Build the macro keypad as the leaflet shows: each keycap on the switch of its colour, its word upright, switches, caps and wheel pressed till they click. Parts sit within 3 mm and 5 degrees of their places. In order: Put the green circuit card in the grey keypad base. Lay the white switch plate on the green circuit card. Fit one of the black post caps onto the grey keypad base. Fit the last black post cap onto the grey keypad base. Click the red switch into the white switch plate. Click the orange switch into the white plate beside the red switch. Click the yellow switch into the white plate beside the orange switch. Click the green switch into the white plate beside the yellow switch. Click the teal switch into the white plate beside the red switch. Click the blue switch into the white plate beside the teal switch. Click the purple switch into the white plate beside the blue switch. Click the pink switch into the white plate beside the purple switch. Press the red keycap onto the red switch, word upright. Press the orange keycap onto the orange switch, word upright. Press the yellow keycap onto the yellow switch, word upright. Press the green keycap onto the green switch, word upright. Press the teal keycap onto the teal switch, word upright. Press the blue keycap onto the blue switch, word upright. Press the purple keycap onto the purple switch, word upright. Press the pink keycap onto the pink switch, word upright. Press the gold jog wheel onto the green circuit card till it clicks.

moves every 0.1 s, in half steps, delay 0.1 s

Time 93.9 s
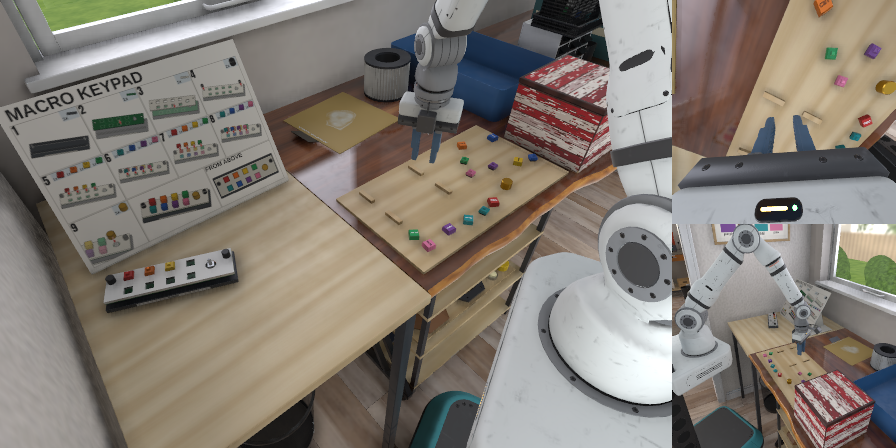C544 R544630431499600500592501462026e559496377

R585506544501512498500
R574512536500512500500
R555520528500510500500
R537524520501506498500
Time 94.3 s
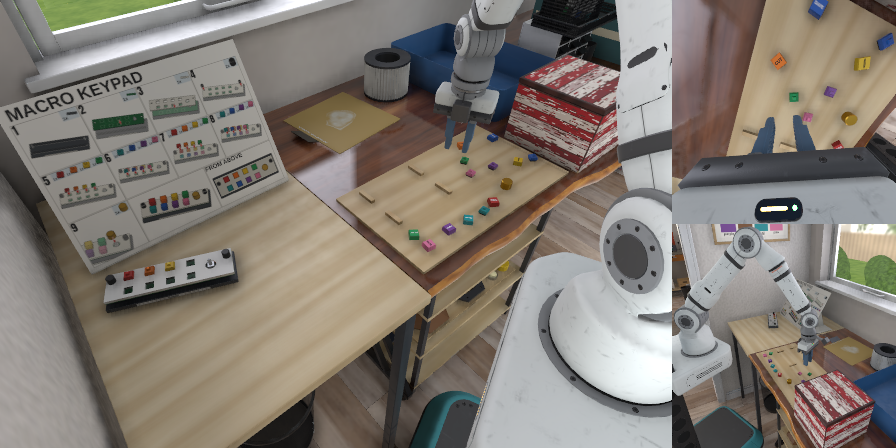C544 R561632439499600500588501453026e567499383

R519524510
R507518504
R502510501500500500500
hold
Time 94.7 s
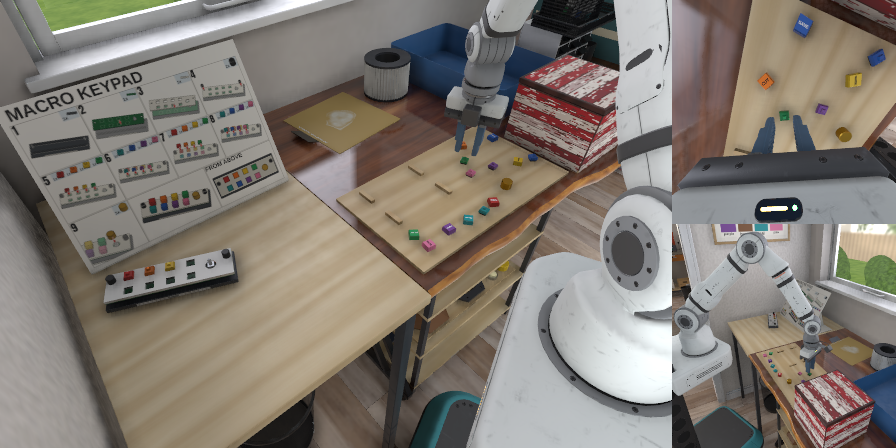C544 R564636441500600500588500452026e568502385

hold
R498500499
hold
hold
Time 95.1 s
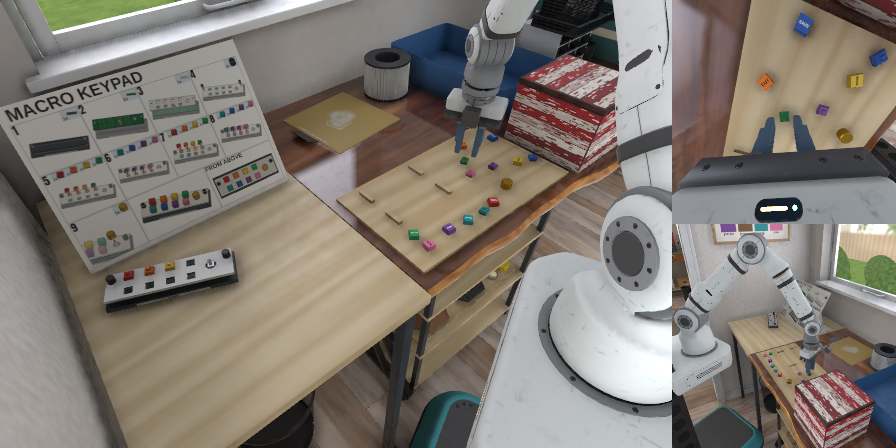C544 R564637441500600500588500452026e568502386

hold
R501508498
R501516498
R500520500
R500516500
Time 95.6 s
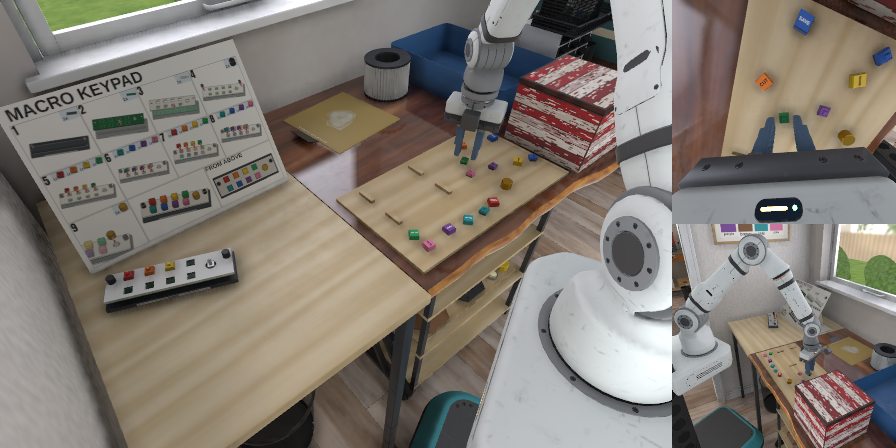C544 R564639441500600500588500452026e568504387

R500512500
R500508500
hold
hold
